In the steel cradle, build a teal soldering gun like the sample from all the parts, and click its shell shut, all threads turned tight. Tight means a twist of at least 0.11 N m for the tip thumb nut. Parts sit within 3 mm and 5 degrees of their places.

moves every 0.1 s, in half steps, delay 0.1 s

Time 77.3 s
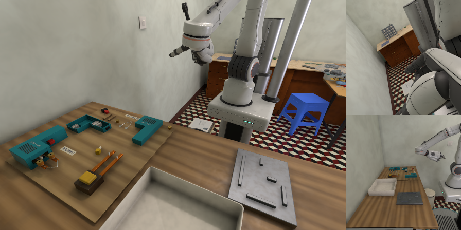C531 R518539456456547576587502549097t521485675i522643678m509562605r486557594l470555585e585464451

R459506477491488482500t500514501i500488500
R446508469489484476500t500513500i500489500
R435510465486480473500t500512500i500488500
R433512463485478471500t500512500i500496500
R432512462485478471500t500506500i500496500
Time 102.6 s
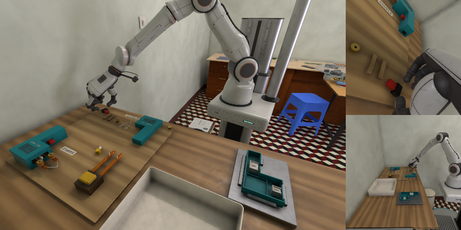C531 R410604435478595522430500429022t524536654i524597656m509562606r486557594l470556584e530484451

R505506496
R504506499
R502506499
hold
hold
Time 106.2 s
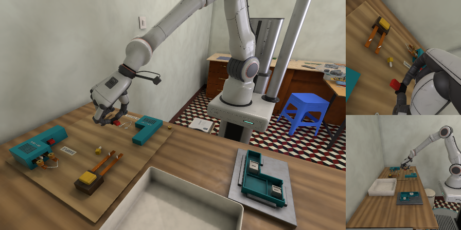C531 R442591383479596520436502423011t525544654i525587656m509564589r486560580l469560572e552473437

R579490427499494496500
R579492432499496496500
R583492432499496496500
R587492435499496496500
R590492438499494496500
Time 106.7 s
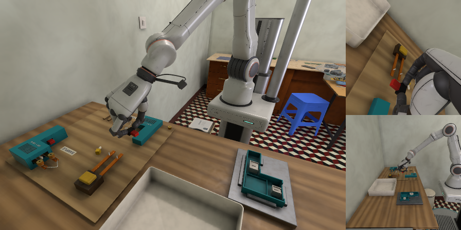C531 R464588363480596519440503420011t525544654i525587656m509564589r486560580l469560572e562470434

R590494445499494496500
R594496448498496494500
R595496451498496494500
R597498457500494496500
R600496460500494496500
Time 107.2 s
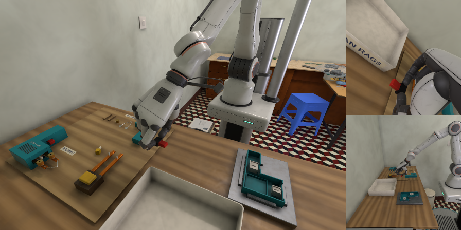C531 R490587348482597518444504417011t525544654i525587656m509564589r486560580l469560572e571467435

R602498466500496494500
R602500470498494494500
R605502473498494494500
R605500478500494496500
R607502483500494496500
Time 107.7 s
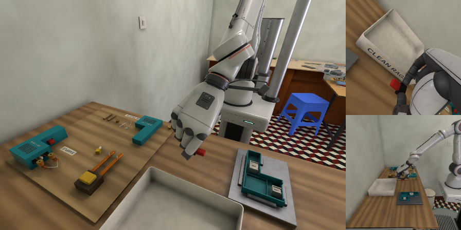C531 R518587339483597516449505414011t525544654i525587656m509564589r486560580l469560572e579466438

R607504489500494494500
R607506496500494494500
R604510499502494493500
R602514504502494493500
R595516509500494494500
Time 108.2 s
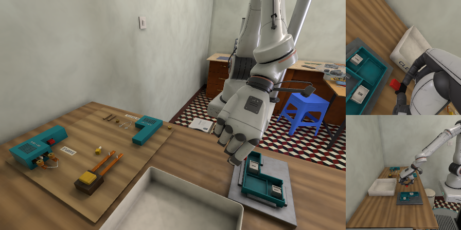C531 R547588337484597516454507412011t525544654i525587656m509564589r486560580l469560572e584465443

R581520512
R560522512500498496500
R535524508502498495500
R517522506
hold
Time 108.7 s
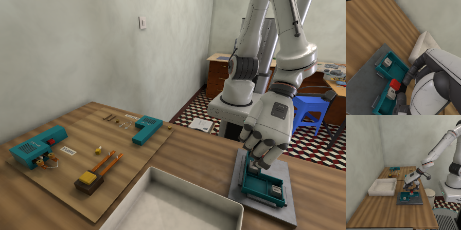C531 R564594339485598516457508410011t525544654i525587656m509564589r486560580l469560572e586465444

R501502502
hold
hold
hold
hold
R497500503
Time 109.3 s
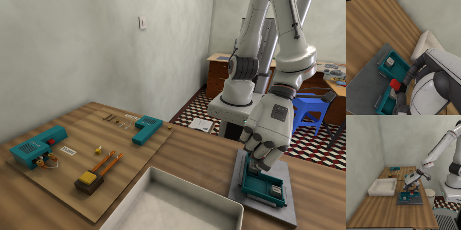C531 R565595339486598516457509410011t525544654i525587656m509564589r486560580l469560572e586465443

hold
hold
R498498501
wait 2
R499502503499500498500
R497508503499502496500
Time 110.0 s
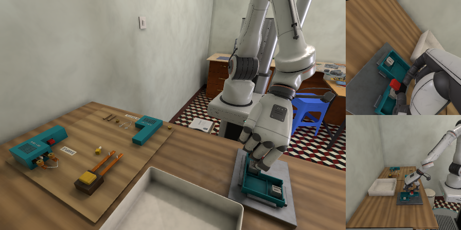C531 R564595340486598516457509410011t525544654i525587656m509564589r486560580l469560572e586465443

R497510503500504496500
R496510501500504496500
R498508501498502494500
R499510503
R499510503
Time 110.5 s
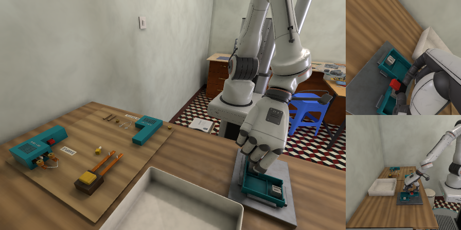C531 R564598340491598516455510411011t525544654i525587656m509564589r486560580l469560572e586465442

R499510503
R495504504
R491500505501500502500
R496500501505500509500
R501500497509500518500
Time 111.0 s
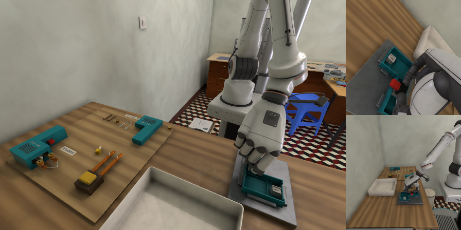C531 R563600340491598516455510411011t525544654i525587656m509564589r486560580l469560572e585465441

R502500493508500516500
R500500494504500509500
R499500498496500506500
R501500502489498506500
R501500504488498507500
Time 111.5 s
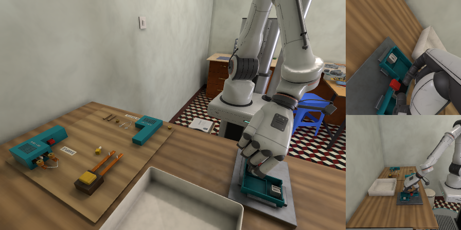C531 R563600339479596519454507412011t525544654i525587656m509564589r486560580l469560572e586466437

R502502506491500504500
R501502504
hold
hold
hold
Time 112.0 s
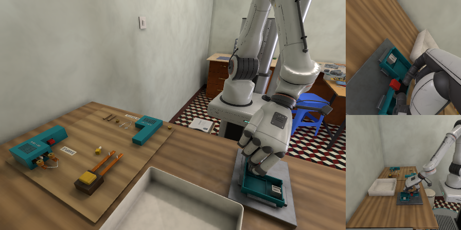C531 R563601339477596514454502411011t525544654i525587656m509564589r486560580l469560572e587465438

Rt500507498r500501500
Rt500503499i501497499
Rt500499500i500501500r500499500
Rt500499500r500499500
Rt500498500i499502500
Rt500498500i500502500
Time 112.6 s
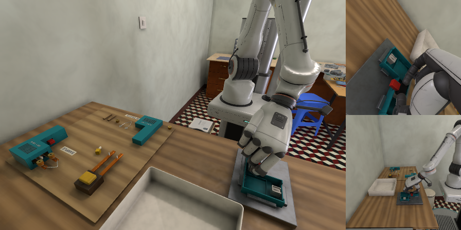C531 R563601339477596514454502411013t525542654i525589656m509564589r486559580l469560572e587465438

Rt500495500i500505500m500500501l500500501
Ri499506500m500499507r500497504l500500504
Rt499497500i499505500m500499508r500498509l501497507
Rm500500508r500499507l502495506
Rm500500508r500500504l501497506
